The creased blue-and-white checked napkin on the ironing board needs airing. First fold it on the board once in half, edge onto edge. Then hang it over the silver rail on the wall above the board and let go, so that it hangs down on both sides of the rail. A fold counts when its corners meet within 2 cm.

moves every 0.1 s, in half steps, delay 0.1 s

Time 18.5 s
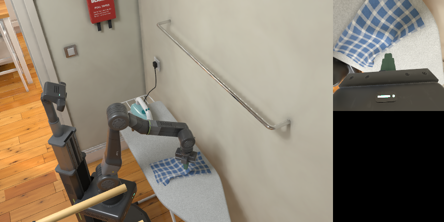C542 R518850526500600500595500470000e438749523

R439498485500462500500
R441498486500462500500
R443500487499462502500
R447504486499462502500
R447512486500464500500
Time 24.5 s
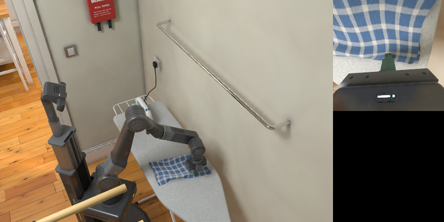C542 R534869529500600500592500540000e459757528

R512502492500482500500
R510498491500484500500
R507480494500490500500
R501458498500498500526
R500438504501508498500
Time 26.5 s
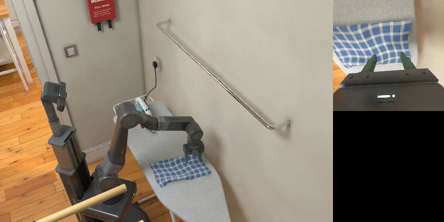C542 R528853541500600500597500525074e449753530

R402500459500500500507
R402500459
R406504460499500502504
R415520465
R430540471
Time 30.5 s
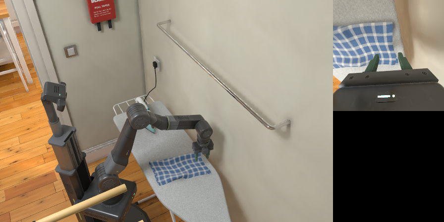C542 R544855547500600500597500525055e460759534

R496498499
hold
hold
R497528497499494504500
R498556495498490506500
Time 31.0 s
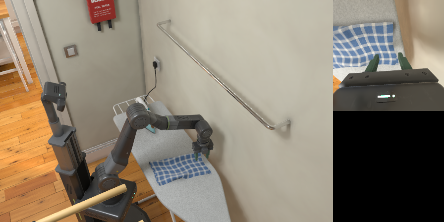C542 R543855547500600500597500526055e460759534

R500564496
R499550497499498502500
R496536499
R496524499500500500489
R491512496
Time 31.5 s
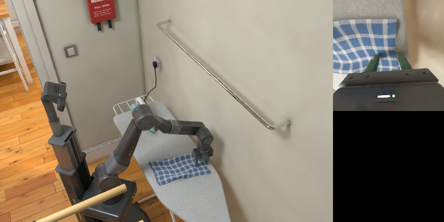C542 R543869547497600499595504530055e467763537

R483506494500500500479
R479504492
R475504493499500504465
R479504494
R485504494499500502490
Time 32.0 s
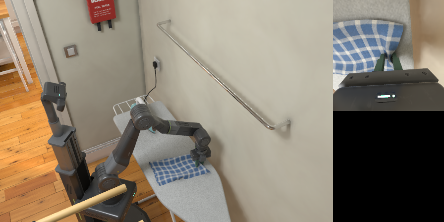C542 R540870546497600499595503530021e465761536

R485504494
R485504494500500500494
R485504494500500500494
R487504495
R491504496
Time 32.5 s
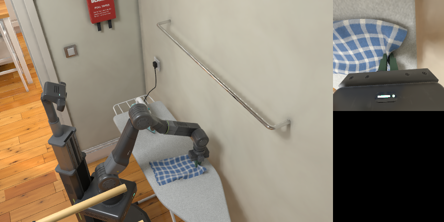C542 R538870545497600499595503530007e463760535

hold
hold
hold
R494502498
R494490498e502486501
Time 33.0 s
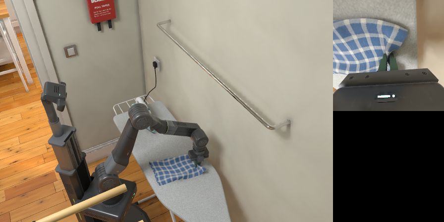C542 R537870545497600499595503530007e463760535

R494472498e504470501
R496454499e500456500
R498444499500500500495e496454499
R498446499e496456499
R498454499e500458500
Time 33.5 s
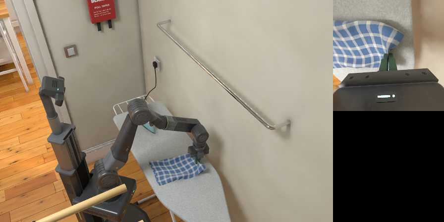C542 R537860544497600499595503530003e462752535

R498458499e502458501
R498458499e502458501
R496456499e500458500
R496458499e500458500
R498468499e506462502
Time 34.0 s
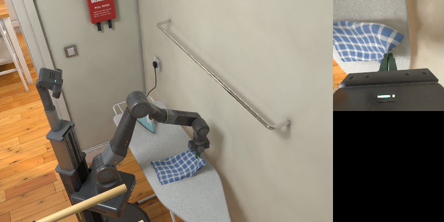C542 R537848544497600499595503530003e462740535

R498484499e507476503
hold
hold
hold
hold
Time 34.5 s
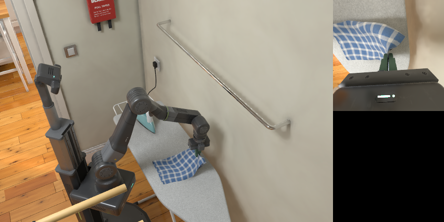C542 R537846545497600499595504530003e463735535

hold
R479456499505498493500
R462416498508494486500
R450396496507494481500
R451400499507494481500
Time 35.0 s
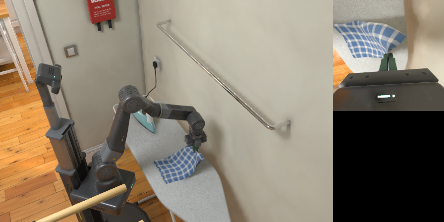C542 R532834544504600502595496532003e454730532

R455402500507494481500
R456400498508494484500
R454400497508494484500
R453400499507492481500
R455400500507492481500
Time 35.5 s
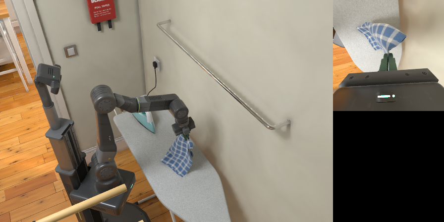C542 R520808544520598509590478536003e426721523

R456400498508494484500
R460400500508494484500
R463396501507494481500
R468394501507494481500
R472394500509494482500
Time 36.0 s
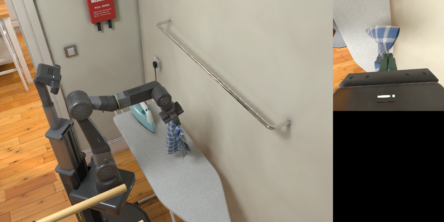C542 R509781545536592517583460540003e401720512

R480392501510496478500
R486390503513498473500
R492388503515498471500
R497386503515498471500
R503386503515500471500
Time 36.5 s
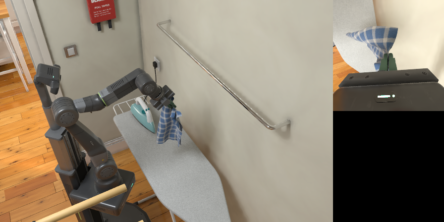C542 R504751545554579528570439536003e387723505

R507386505516500470500
R509386504516500470500
R511384504515500471500
R511384504515500471500
R511384504516500470500
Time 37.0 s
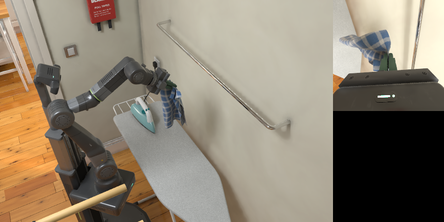C542 R506720546572558538551418527003e382724503

R509386504516500470500
R509384505515500471500
R511384506516500470500
R514384508517500468500
R520386510517500466500
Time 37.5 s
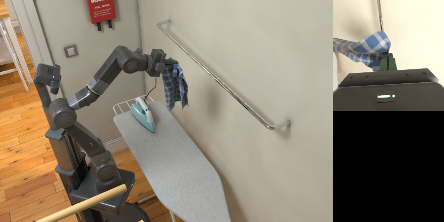C542 R508689548585531544527405514003e385724504

R527390513517500466500
R533398515517500466500
R536408518520500465500
R542416520520500465500
R545424521518500464500
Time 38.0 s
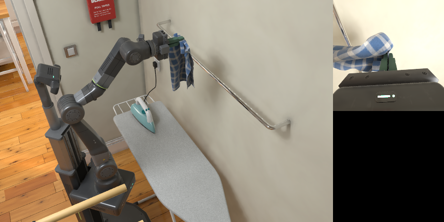C542 R516662552589496546497400498003e393722508

R548430525518500464500
R552438526518500464500
R556448528517500468500
R561458530514500473500
R566470534511500483500
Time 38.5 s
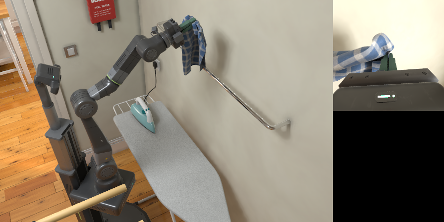C542 R529645558583464543467407484003e406720514

R570482535506500489500
R572492536503500493500
R572500536502500494500
R568512534
R561526532500500500500
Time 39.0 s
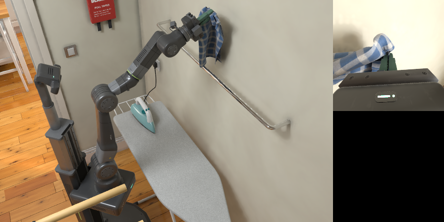C542 R548642568580455541460411480003e427721525

R536554518496500511500
R513582505490500522500
R493592495486500525500
R491596495486500527500
R491596495486500527500
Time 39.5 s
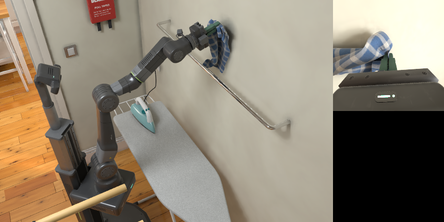C542 R555660571585470544473405487003e428722525

R484592492486500527500
R475582486487500527500
R467572481488500525500
R459564478486500525500
R454558476487500523500
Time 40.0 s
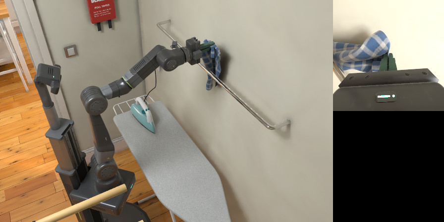C542 R549683569589496546496400498003e416720519

R450548473490500522500
R447540471491500518500
R445534471492500516500
R443532470492500516500
R449538472491500518500
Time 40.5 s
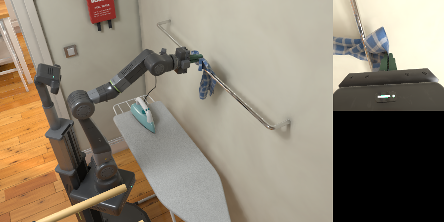C542 R535695562588515545514401507003e403720513

R456546475491500518500
R465558480492500516500
R471564485492500516500
R482568491492500516500
R493570495492500516500
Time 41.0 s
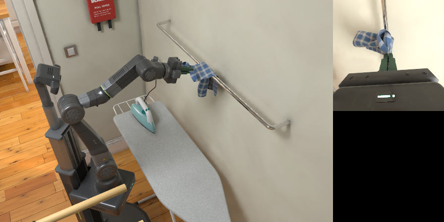C542 R525709556584532544528405514003e393722508

R507570503492500516500
R517568506492500516500
R522568510492500516500
R522562510492500514500
R514538508494500511500
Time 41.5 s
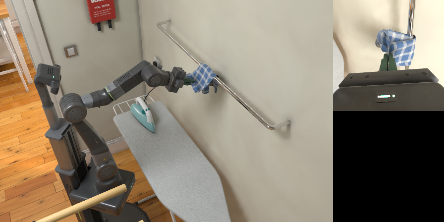C542 R528727558579546541541411521003e395721509

R504512501
hold
R499500497
hold
hold
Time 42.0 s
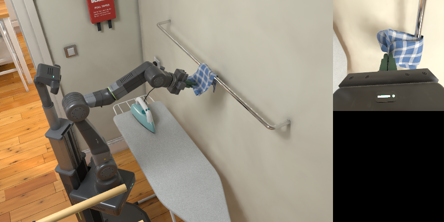C542 R529731558577550540544413523003e398721510

R503500499
hold
hold
R500500500
hold
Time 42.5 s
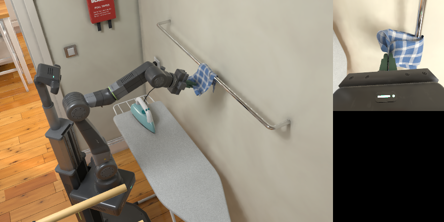C542 R530731558577550540544413523003e398721510

hold
hold
R501500498500500500540
R501500498500500500540
R499500497500500500540
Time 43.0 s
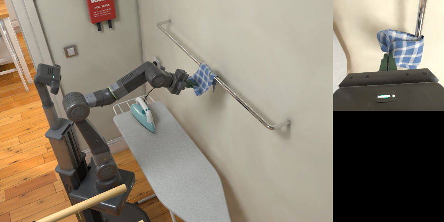C542 R530731558577550540544413523003e398721510

R498500499500500500540
R500500500500500500538
hold
hold
hold
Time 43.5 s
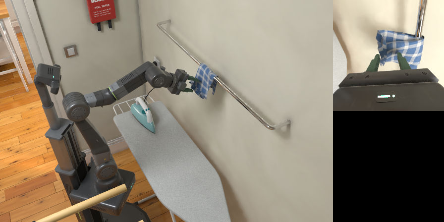C542 R530731559577550540544413523050e398721510

R497498497500500500512
R479486488
R457474477500500500512
R443470470
R438476466500500500513
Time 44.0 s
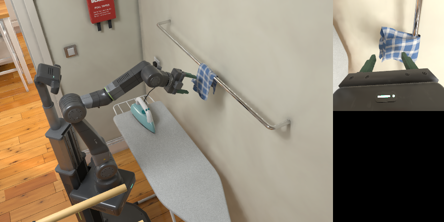C542 R524728556577550540544413523074e394721509

R431484463
R423492460500500500513
R419496459
R423498460
R450500473
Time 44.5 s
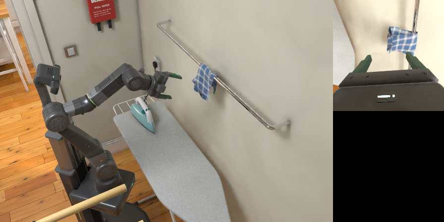C542 R504725545578549540543413523100e377726501

hold
R502502501
hold
hold
hold
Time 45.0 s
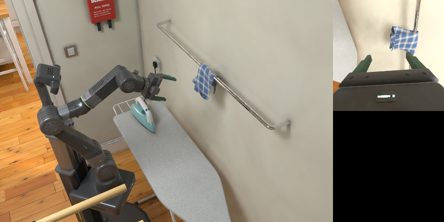C542 R500725543577549540544413523100e372729498

hold
hold
hold
hold
hold
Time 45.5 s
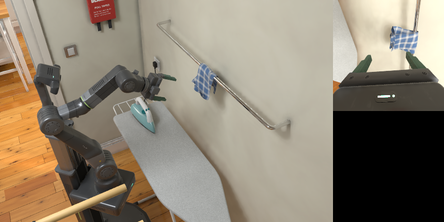C542 R500725543577549540544413523100e372729498

hold
hold
hold
hold
hold
